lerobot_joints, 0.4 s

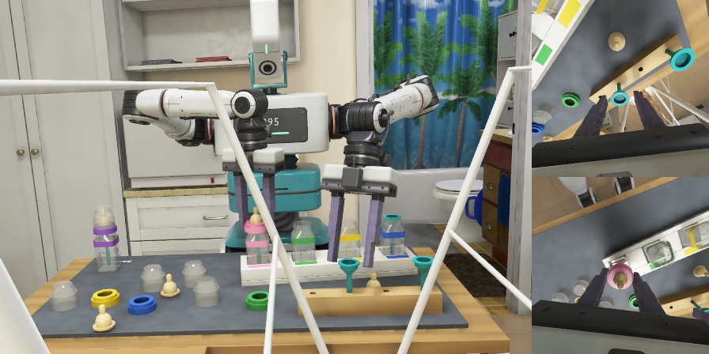R joints 107 14 -99 81 -73 88 -86, 482 -28 988, 0 0 -100, 46 89 0, 53. L joints 106 24 -111 63 108 -64 5, 664 151 971, 30 -17 -94, 50 86 0, 57. Torso joints 343. Base. Camera 1524 50 1285, -98 -5 -18, -4 100 -5
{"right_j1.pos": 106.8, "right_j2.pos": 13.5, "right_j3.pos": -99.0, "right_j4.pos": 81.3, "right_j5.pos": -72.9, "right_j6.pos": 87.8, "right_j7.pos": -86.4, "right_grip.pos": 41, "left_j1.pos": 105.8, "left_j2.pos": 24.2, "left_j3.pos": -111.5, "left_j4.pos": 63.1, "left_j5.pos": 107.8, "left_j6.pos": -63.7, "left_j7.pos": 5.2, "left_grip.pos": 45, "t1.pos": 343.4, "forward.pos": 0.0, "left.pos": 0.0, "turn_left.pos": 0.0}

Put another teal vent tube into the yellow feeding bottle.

{"right_j1.pos": 110.0, "right_j2.pos": 13.1, "right_j3.pos": -103.7, "right_j4.pos": 81.5, "right_j5.pos": -69.1, "right_j6.pos": 84.4, "right_j7.pos": -36.4, "right_grip.pos": 38, "left_j1.pos": 105.8, "left_j2.pos": 24.2, "left_j3.pos": -111.5, "left_j4.pos": 63.1, "left_j5.pos": 107.7, "left_j6.pos": -63.7, "left_j7.pos": 5.3, "left_grip.pos": 27, "t1.pos": 343.7, "forward.pos": 0.0, "left.pos": 0.0, "turn_left.pos": 0.0}
